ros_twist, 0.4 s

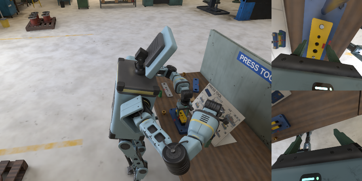R 345 -350 315, 0 1 -100, 0 -100 -1, 110. L 383 53 81, 0 1 -100, -100 -10 0, 66. Base. Camera -54 -941 1087, 5 80 -60, 100 -6 0

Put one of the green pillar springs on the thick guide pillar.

right_twist: {linear: {x: 0.000, y: 0.000, z: 0.000}, angular: {x: 0.00, y: 0.00, z: 0.00}}
right_gripper: {position: 0.110}
left_twist: {linear: {x: -0.018, y: 0.050, z: 0.185}, angular: {x: 0.00, y: 0.00, z: 0.00}}
left_gripper: {position: 0.066}
cmd_vel: {linear: {x: 0.000, y: 0.000}, angular: {z: 0.000}}
